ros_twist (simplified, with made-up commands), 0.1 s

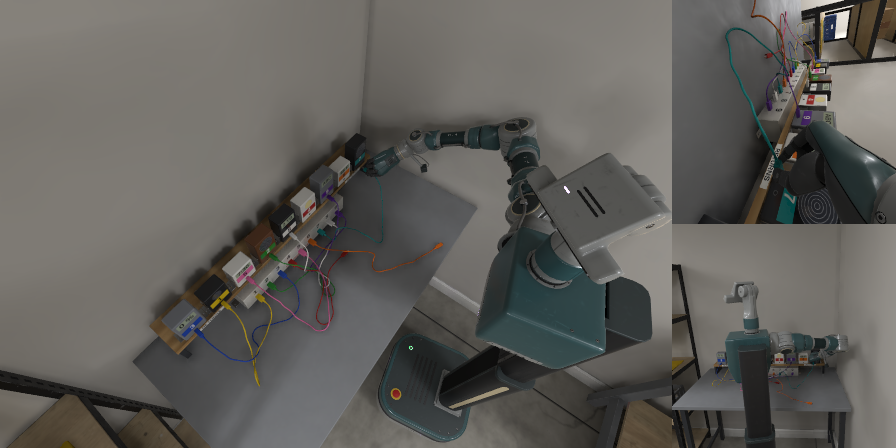R 549 -467 133, 68 -15 -71, 22 97 0, 2, tips 15 35 124, 16 58 126, 7 45 63, -10 43 56, -22 42 51. Base. Camera 291 403 1119, 23 -50 -83, -91 -42 0

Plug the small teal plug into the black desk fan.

twist: {linear: {x: 0.007, y: -0.040, z: -0.019}, angular: {x: 0.01, y: -0.06, z: 0.05}}
gripper: {position: 0.000}
thumb: {thumb_x: 0.000, thumb_y: 0.000, thumb_z: 0.000}
index: {index_x: 0.000, index_y: 0.000, index_z: 0.000}
middle: {middle_x: 0.000, middle_y: 0.000, middle_z: 0.000}
ring: {ring_x: 0.000, ring_y: 0.000, ring_z: 0.000}
little: {little_x: 0.000, little_y: 0.000, little_z: 0.000}
cmd_vel: {linear: {x: 0.000, y: 0.000}, angular: {z: 0.00}}
